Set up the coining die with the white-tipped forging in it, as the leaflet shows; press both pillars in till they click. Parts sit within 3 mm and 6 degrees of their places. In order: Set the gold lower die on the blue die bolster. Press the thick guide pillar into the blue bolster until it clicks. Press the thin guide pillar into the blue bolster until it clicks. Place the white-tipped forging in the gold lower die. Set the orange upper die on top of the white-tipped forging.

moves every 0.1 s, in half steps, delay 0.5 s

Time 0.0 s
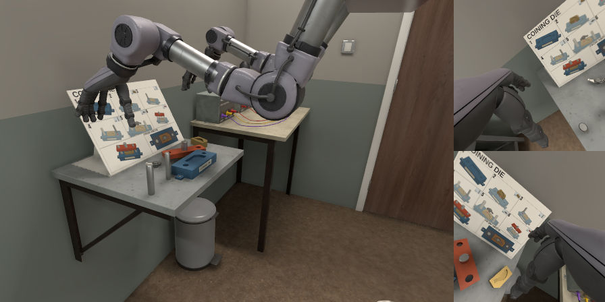C522 R472545530500600500409500541096t515488623i526605624m505606625r484606622l460602603e559519479 L432549417500600500591500459096t515512623i526395624m505394625r484394622l460398603e528524387

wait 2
Rr501490501l500498501
Rr504458494l505476507
Rr505437467l511447495
Rr503451447l512441467
Rr501480456l507465454
Rr500498479l501492468
Rr500501493l499502486
Rl500501494
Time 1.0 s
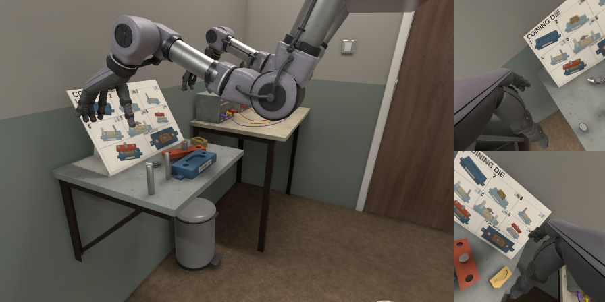C522 R472545530500600500409500541096t515488623i526605624m505606625r489548600l470558605e559519479 L432549417500600500591500459096t515512623i526395624m505394625r484394622l460398603e528524387

B499499503
B497496511
B494492523
B491488535
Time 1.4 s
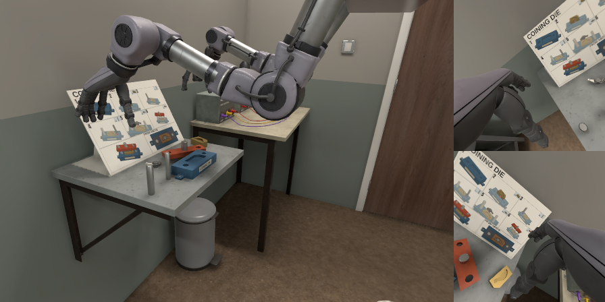C522 R472545530500600500409500541096t515488623i526605624m505606625r489540567l473538562e559519479 L432549417500600500591500459096t515512623i526395624m505394625r484394622l460398603e528524387

B488483546
B485479556
B484477563
B482474571
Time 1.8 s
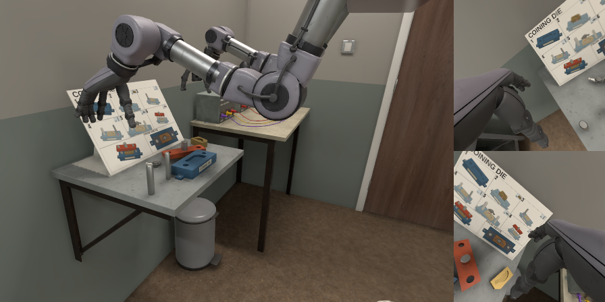C522 R471545527500600500408500538096t515488623i526605624m505606625r489540566l473538560e559519479 L434549413500600500592500462096t515512623i526395624m505394625r484394622l460398603e531524386

B481472576
B480471579
B480471580
B480471580
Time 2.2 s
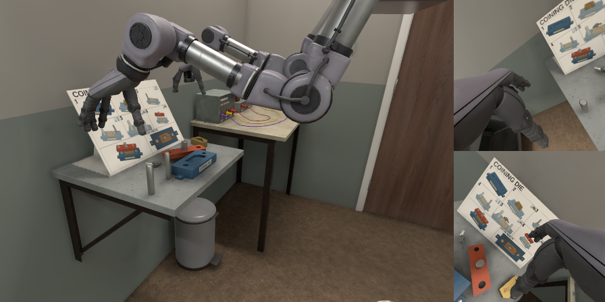C522 R464545511500600500402500521096t515488623i526605624m505606625r489540566l473538560e559519479 L448549392500600500598500479096t515512623i526395624m505394625r484394622l460398603e546524383

B480470580
B482472575
B483475570
B484478562
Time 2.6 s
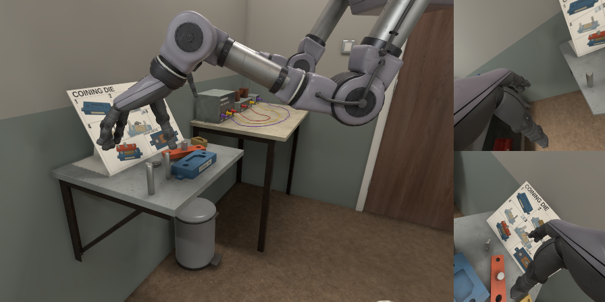C522 R459545492500600500400500501096t515488623i526605624m505606625r489540566l473538560e559519480 L468549373500600500600500499096t515512623i526395624m505394625r484394622l460398603e568524383

B486480554
B488483546
B491488535
B494492523
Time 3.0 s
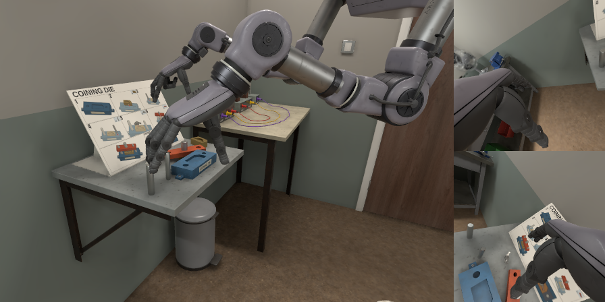C522 R459545470500600500402500479096t515488623i526605624m505606625r489540566l473538560e559519481 L494549355500600500598500521096t515512623i526395624m505394625r484394622l460398603e589524388

B497496511
hold
hold
hold
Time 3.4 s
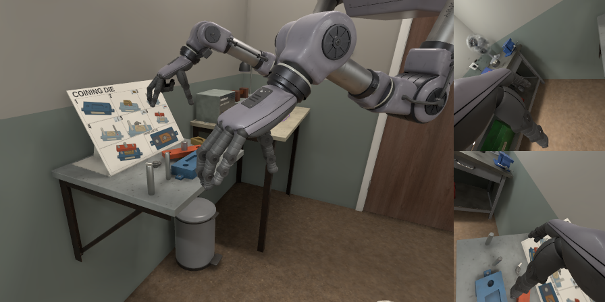C522 R461545457500600500406500465096t515488623i526605624m505606625r489540566l473538560e559519481 L512549348500600500594500535096t515512623i526395624m505394625r484394622l460398603e601524394

hold
R501506512t500501500i500499500m500499500
R504514526500498500500t500504501i500496501m500496500
R508528550500494500500t500507501i499493501m500493500
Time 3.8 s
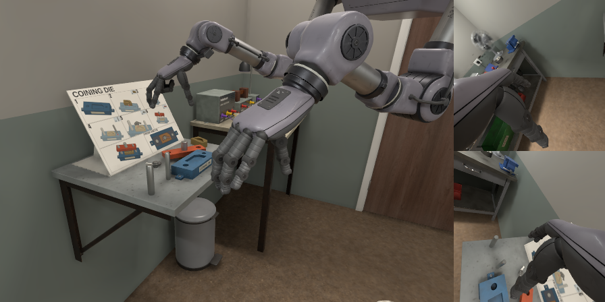C522 R462545455500600500407500463096t515488623i526605624m505606625r489540566l473538560e559519481 L514549347500600500593500536096t515512623i526395624m505394625r484394622l460398603e603524395

R512540571500492500500t500509501i499491501m500490500
R515552592500488500500t500510500i499491500m500490500
R518558602500486500500t500510500i499491500m500489500
R519562609500484500500t500510500i499490500m500489500
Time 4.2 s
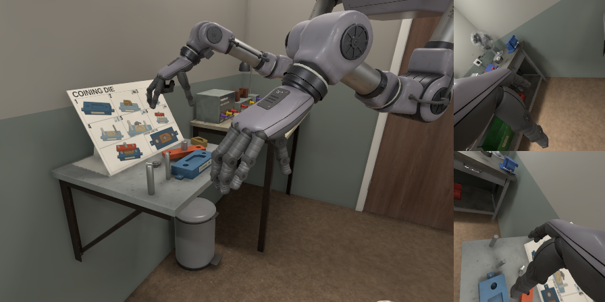C522 R462546457500600500407500463096t515490623i526603625m505605625r489540566l473538560e559520483 L514549347500600500593500536096t515512623i526395624m505394625r484394622l460398603e603524395

R517562609500484500500t500506500i500496500m500495500
R517562609500482500500t500505500i500497500m500495500
R517560609500482500500t500506500
R519562609500482500500t501525497i499488499m500488498r500500498l500500498
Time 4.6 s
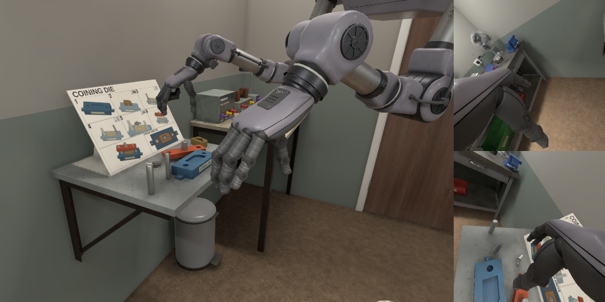C522 R466558477500600500411500454071t515503624i524590626m505590625r489540566l473538560e563525503 L514549347500600500593500536096t515512623i526395624m505394625r484394622l460398603e603524395

R518560607500482500500t499500500i500499500m500499500r500499500l500499500
R520562608500484500500i500501500r500500501
R517558604500486500500t500488501m500505501r500500501l500500501
R518558600500488500500
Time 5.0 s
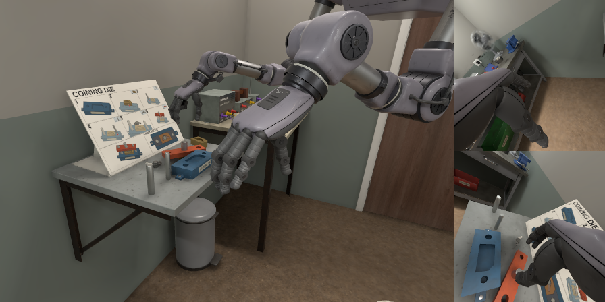C522 R469571500500600500418500443057t515512624i524585626m505583625r489540566l473538560e567524529 L514549347500600500593500536096t515512623i526395624m505394625r484394622l460398603e603524395

R514552590500490500500t500499500
R512546562500494500500
R505536533500496500500
R502524510
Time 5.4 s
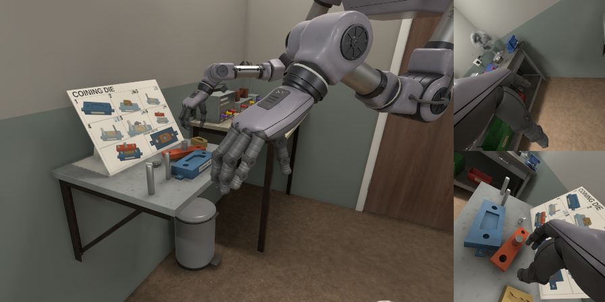C522 R473583522500600501425500434057t515511624i524583626m505583625r489540566l473537560e568517548 L514549347500600500593500536096t515512623i526395624m505394625r484394622l460398603e603524395

R501514503
R500506500500500500500
hold
hold
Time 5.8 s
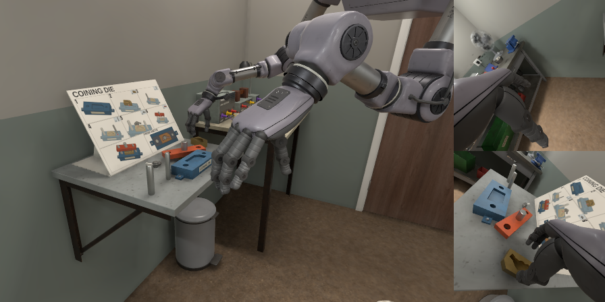C522 R475591534500600500428500431057t515510624i524583626m505583625r489540566l473537560e566513554 L514549347500600500593500536096t515512623i526395624m505394625r484394622l460398603e603524395

R501506498
R500516500t500502500i500499500m500498500
R500526500t500505500i500495500m500495500
R500530500t500505500m500495500
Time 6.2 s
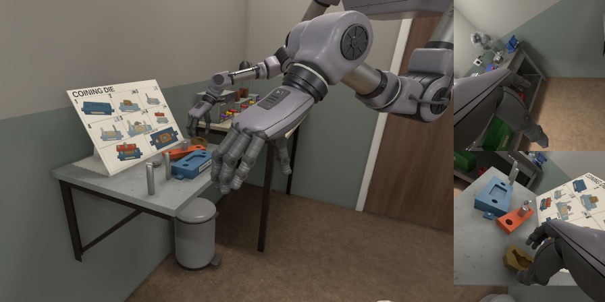C522 R475593534500600500428500431057t515510624i524583626m505583625r489540566l473537560e566514553 L514549347500600500593500536096t515512623i526395624m505394625r484394622l460398603e603524395

R502526501t500505500i500495500m500495500
R500518500t500504500i500495500m500495500
R500510500t500504500i499494500m500495500
Rt500504500i499494500m500495500
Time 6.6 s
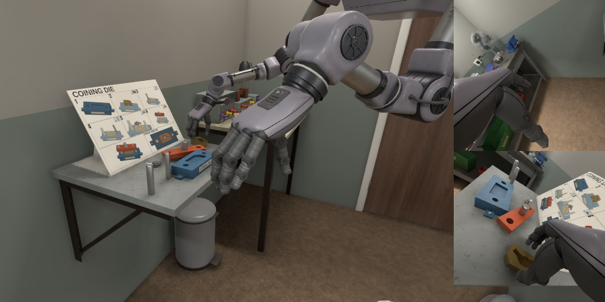C522 R475596534500600500428500431053t515512624i524581626m505581625r489540566l473537560e565514551 L514549347500600500593500536096t515512623i526395624m505394625r484394622l460398603e603524395

Rt500501500i500499500m500499500
Rt502523495i499489498m500490497r500500498l500500498
Rt505544483i498478493m500480491r500500497
Rt507556471i498470489m500472487r500500497l500500497
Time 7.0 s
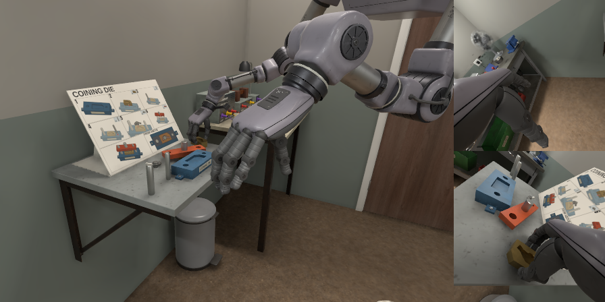C522 R475601534500600500428500431042t515517624i523575626m505575626r489540566l473537560e563515549 L514549347500600500593500536096t515512623i526395624m505394625r484394622l460398603e603524395

R500498500r500500497
R500488500t508556470i497468488m500470487r500500497l500500498
R497474501r500500497l500500498
R496448500m500470486r500500497l500500498
R496426500
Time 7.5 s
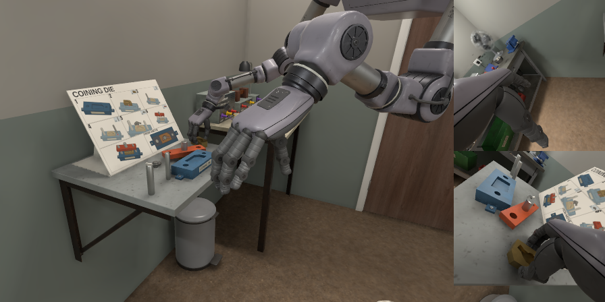C522 R476601534500600500428500431037t515520624i523572625m505573625r489540564l473538558e563515549 L514549347500600500593500536096t515512623i526395624m505394625r484394622l460398603e603524395

R497412501t511556469r500501498l500501498
R499414502
R500438500
R498460499r500501498l500501498
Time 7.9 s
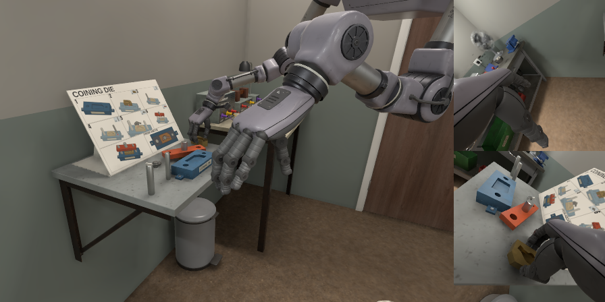C522 R476596534500600500428500431037t512521624i523572625m505573625r489540559l473538555e565514552 L514549347500600500593500536096t515512623i526395624m505394625r484394622l460398603e603524395

R498480499
hold
hold
hold
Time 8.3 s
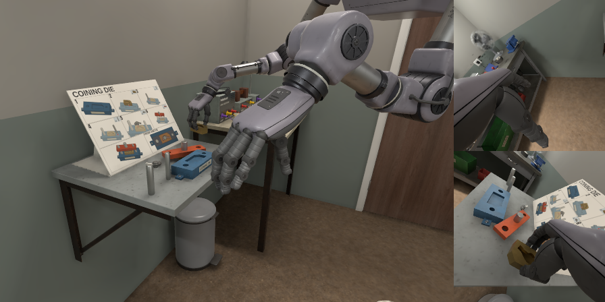C522 R476580534500600501428500431037t513521624i523572625m505573625r488541558l473538553e569508562 L514549347500600500593500536096t515512623i526395624m505394625r484394622l460398603e603524395

hold
hold
hold
Rt512555469r500501500l500501500
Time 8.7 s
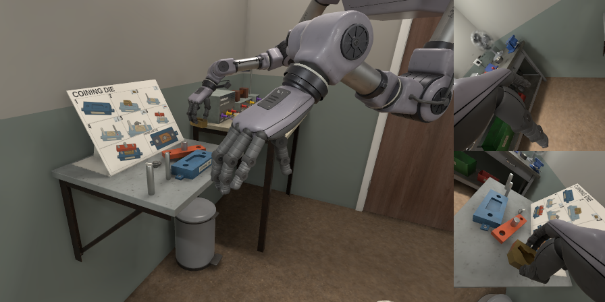C522 R476578534500600500428500431037t513521624i523572625m505573625r488542556l472539551e569507563 L514549347500600500593500536096t515512623i526395624m505394625r484394622l460398603e603524395

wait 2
B501499503
B502494513
B504487528
Rt505556469 B506479544
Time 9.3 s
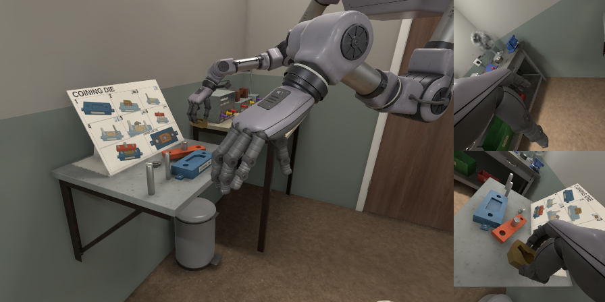C522 R476578534500600500428500431037t517520624i523573626m505572625r488543556l472540551e569507563 L514549347500600500593500536096t515512623i526395624m505394625r484394622l460398603e603524395

R495496502 B508474556
R496496500 B509470565
B510467572
B511466574
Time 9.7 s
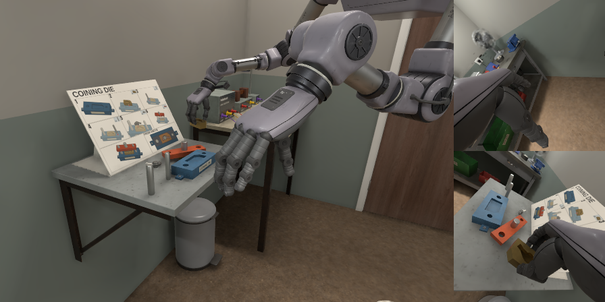C522 R472578530500600500430500428037t519520624i523573626m505571625r488543556l472540551e563507563 L517549345500600500592500540096t515512623i526395624m505394625r484394622l460398603e604524396

B511466575
B511467571
B509470564
B508475555
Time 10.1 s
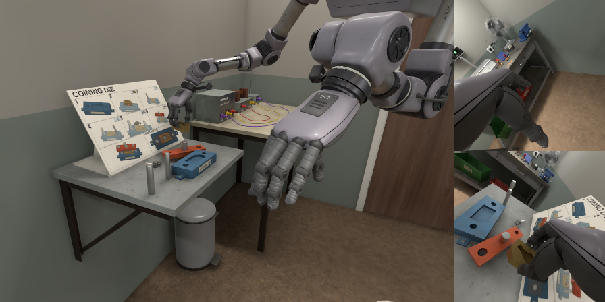C522 R453578512500600500445500417037t517520624i523572626m505572625r488543556l472540551e537508561 L531549339500600500583500556096t515512623i526395624m505394625r484394622l460398603e608524404

Rt505556469 B506481543
B504488528
B501494512
hold
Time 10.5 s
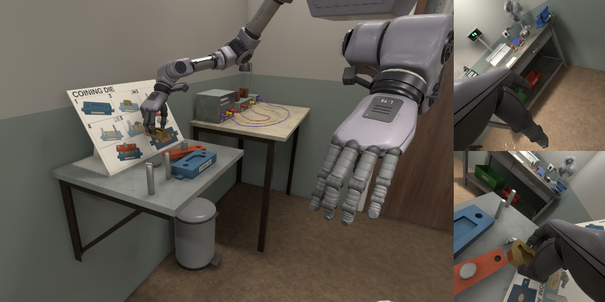C522 R435578486500600500465500406037t517520624i523572626m505572625r488543556l472540551e509508553 L550549334500600500568500573096t515512623i526395624m505394625r484394622l460398603e610524414

hold
hold
hold
Rt512555470
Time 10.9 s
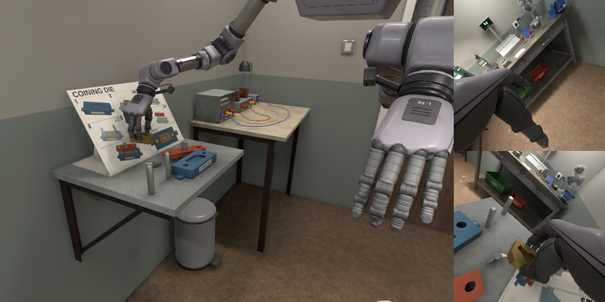C522 R431578477500600500472500404037t512521624i523572626m505573625r488543556l472540551e497508548 L557549334500600500563500578096t515512623i526395624m505394625r484394622l460398603e610524419

hold
hold
R509498500500494500500
R522500499500486500500
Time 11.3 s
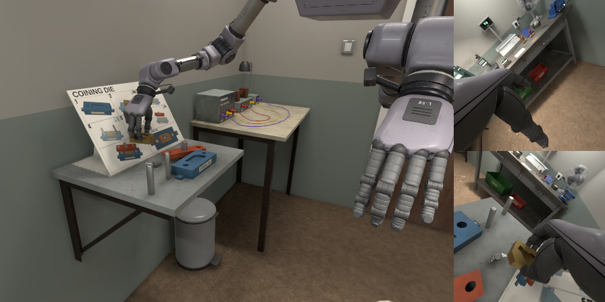C522 R431578477500600500471500404037t512521624i523572625m505573625r488543556l472540551e498507548 L557549334500600500563500578096t515512623i526395624m505394625r484394622l460398603e610524419

R542504499500470500500
R555508499500456500500
R564510498500444500500
R566510499500438500500
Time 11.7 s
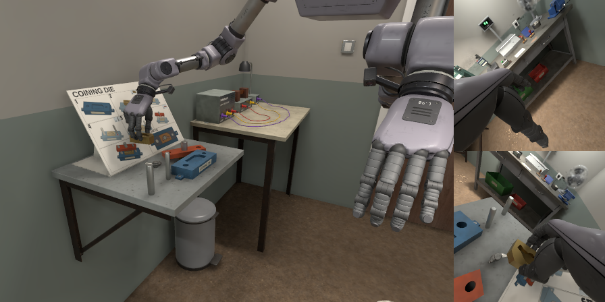C522 R432578477500600500474500403037t514521624i523572626m505573625r488543556l472540551e498507548 L557549334500600500563500578096t515512623i526395624m505394625r484394622l460398603e610524419

R566508499500434500500
R564508498501432498500
R563508497501432498500
R563508497499432497500
